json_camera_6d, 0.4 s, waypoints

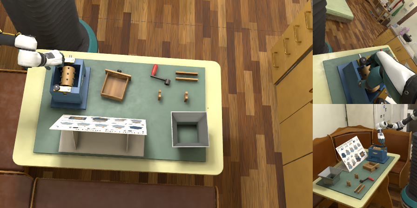R -485 -193 1756, -7 35 93, 79 -55 27, 39, tips 15 11 124, 12 86 125, 7 44 74, -10 40 66, -22 39 60. Base. Camera 1817, 8 -34 -94
{"arm": {"position": [-0.485, -0.193, 1.756], "rotation": [-0.602, -0.762, 0.237, 0.795, -0.545, 0.266], "gripper": 0.039, "thumb": [0.015, 0.011, 0.124], "index": [0.012, 0.086, 0.125], "middle": [0.007, 0.044, 0.074], "ring": [-0.010, 0.040, 0.066], "little": [-0.022, 0.039, 0.060]}, "base": [0.000, 0.000, 0.000]}

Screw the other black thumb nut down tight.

{"arm": {"position": [-0.501, -0.200, 1.757], "rotation": [-0.607, -0.760, 0.233, 0.791, -0.549, 0.269], "gripper": 0.034, "thumb": [0.015, 0.011, 0.124], "index": [0.017, 0.075, 0.125], "middle": [0.006, 0.044, 0.074], "ring": [-0.010, 0.040, 0.066], "little": [-0.021, 0.039, 0.060]}, "base": [0.000, 0.000, -0.001]}
